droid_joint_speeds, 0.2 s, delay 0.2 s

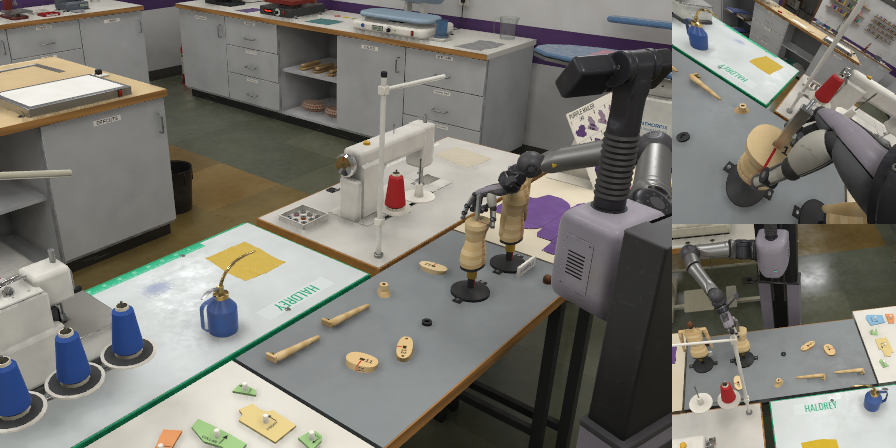R joints 120 60 52 111 98 34 -141, 506 -111 985, -12 37 -92, 97 26 -3, 53, tips 13 -5 104, 13 84 105, 5 36 62, -9 34 55. Torso joints 779. Base. Camera -719 1153 1795, 75 -50 -43, -55 -83 0

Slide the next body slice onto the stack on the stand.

[0.44, 0.59, -0.13, 0.63, -0.50, 0.39, 0.56, 0.25, 0.000, 0.000, 0.000, 0.000, 0.000, 0.000, 0.000, 0.000, 0.000, 0.000, 0.000, 0.000, 0.000, 0.000, 0.000, 0.00]
